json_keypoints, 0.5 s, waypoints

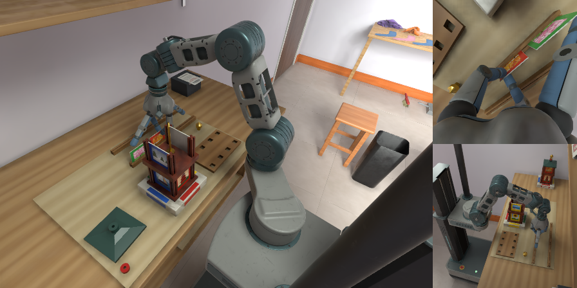R 568 -56 78, 0 4 -100, 100 6 0, 0, tips 0 -8 157, 129 0 133, 0 9 157, -126 0 136. Base. Camera 31 381 655, 40 -61 -68, -80 -60 8
{"arm": {"points": [568.2, -60.7, 198.3, 557.8, -56.6, 78.4, 577.7, -55.4, 78.3], "thumb": [0.0, -8.0, 157.5], "index": [129.3, 0.0, 132.7], "middle": [0.0, 8.9, 157.2], "ring": [-126.0, 0.0, 135.8]}, "base": [0.0, 0.0, 0.000]}

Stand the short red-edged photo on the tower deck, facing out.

{"arm": {"points": [567.2, -60.5, 216.6, 556.7, -56.4, 96.7, 576.7, -55.2, 96.7], "thumb": [0.0, -3.6, 154.9], "index": [129.0, 0.0, 133.2], "middle": [0.0, 0.8, 152.1], "ring": [-125.9, 0.0, 135.9]}}
